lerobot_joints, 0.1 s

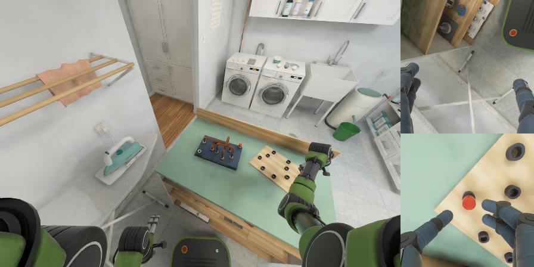R joints 39 30 72 -30 -74 -130, 522 -644 946, 0 0 -100, -4 100 0, 40, tips 0 -29 145, 12 28 146, -12 28 146. L joints 1 -53 141 0 -102 2, 181 224 913, 44 3 -90, -90 -5 -44, 126, tips 0 75 145, 12 -74 147, -12 -74 147. Torso joints 706. Base. Camera 111 1 1711, 68 2 -73, 4 -100 0
{"right_j1.pos": 38.8, "right_j2.pos": 29.7, "right_j3.pos": 71.6, "right_j4.pos": -29.8, "right_j5.pos": -74.5, "right_j6.pos": -130.1, "right_grip.pos": 31, "right_thumb_x.pos": 0.0, "right_thumb_y.pos": -28.7, "right_thumb_z.pos": 145.0, "right_index_x.pos": 11.5, "right_index_y.pos": 28.2, "right_index_z.pos": 146.5, "right_middle_x.pos": -11.5, "right_middle_y.pos": 28.0, "right_middle_z.pos": 146.3, "left_j1.pos": 1.4, "left_j2.pos": -52.8, "left_j3.pos": 141.3, "left_j4.pos": 0.4, "left_j5.pos": -102.2, "left_j6.pos": 1.8, "left_grip.pos": 100, "left_thumb_x.pos": 0.0, "left_thumb_y.pos": 75.2, "left_thumb_z.pos": 145.4, "left_index_x.pos": 11.5, "left_index_y.pos": -74.1, "left_index_z.pos": 146.5, "left_middle_x.pos": -11.5, "left_middle_y.pos": -74.1, "left_middle_z.pos": 146.5, "t1.pos": 705.7, "forward.pos": 0.0, "left.pos": 0.0, "turn_left.pos": 0.0}

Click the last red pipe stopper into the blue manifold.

{"right_j1.pos": 38.6, "right_j2.pos": 29.4, "right_j3.pos": 66.7, "right_j4.pos": -31.4, "right_j5.pos": -70.2, "right_j6.pos": -127.2, "right_grip.pos": 32, "right_thumb_x.pos": 0.0, "right_thumb_y.pos": -28.9, "right_thumb_z.pos": 145.1, "right_index_x.pos": 11.5, "right_index_y.pos": 28.5, "right_index_z.pos": 146.1, "right_middle_x.pos": -11.5, "right_middle_y.pos": 28.1, "right_middle_z.pos": 146.2, "left_j1.pos": 1.5, "left_j2.pos": -52.8, "left_j3.pos": 141.3, "left_j4.pos": 0.4, "left_j5.pos": -102.2, "left_j6.pos": 1.8, "left_grip.pos": 100, "left_thumb_x.pos": 0.0, "left_thumb_y.pos": 75.2, "left_thumb_z.pos": 145.4, "left_index_x.pos": 11.5, "left_index_y.pos": -74.1, "left_index_z.pos": 146.5, "left_middle_x.pos": -11.5, "left_middle_y.pos": -74.1, "left_middle_z.pos": 146.5, "t1.pos": 705.8, "forward.pos": 0.0, "left.pos": 0.0, "turn_left.pos": 0.0}
